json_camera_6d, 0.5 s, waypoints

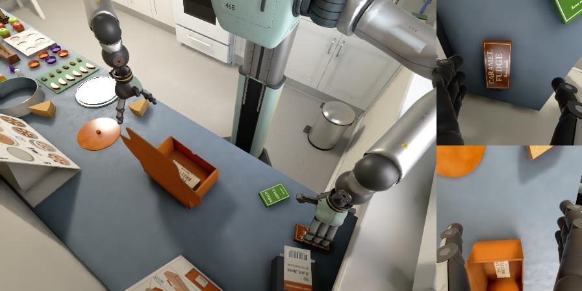R -317 -140 899, -3 57 82, 62 -63 46, 126, tips 0 -76 145, 23 73 147, 0 74 146, -23 74 146. L 302 230 721, -2 58 82, 34 -76 55, 119, tips 0 69 145, 23 -67 147, 0 -67 147, -23 -68 146. Base. Camera 1672, 3 -58 -81
{"right": {"position": [-0.317, -0.140, 0.899], "rotation": [-0.784, -0.523, 0.334, 0.620, -0.633, 0.463], "gripper": 0.126, "thumb": [0.000, -0.076, 0.145], "index": [0.023, 0.073, 0.147], "middle": [0.000, 0.074, 0.146], "ring": [-0.023, 0.074, 0.146]}, "left": {"position": [0.302, 0.230, 0.721], "rotation": [-0.939, -0.293, 0.181, 0.343, -0.762, 0.550], "gripper": 0.119, "thumb": [0.000, 0.069, 0.145], "index": [0.023, -0.067, 0.147], "middle": [0.000, -0.067, 0.147], "ring": [-0.023, -0.068, 0.146]}, "base": [0.000, 0.000, 0.000]}

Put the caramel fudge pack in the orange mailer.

{"right": {"position": [-0.317, -0.140, 0.899], "rotation": [-0.784, -0.522, 0.335, 0.620, -0.633, 0.463], "gripper": 0.126, "thumb": [0.000, -0.075, 0.145], "index": [0.023, 0.074, 0.147], "middle": [0.000, 0.074, 0.147], "ring": [-0.023, 0.074, 0.147]}, "left": {"position": [0.302, 0.274, 0.790], "rotation": [-0.948, -0.273, 0.165, 0.319, -0.770, 0.553], "gripper": 0.119, "thumb": [0.000, 0.070, 0.145], "index": [0.023, -0.066, 0.147], "middle": [0.000, -0.067, 0.147], "ring": [-0.023, -0.067, 0.147]}, "base": [0.000, 0.000, 0.000]}
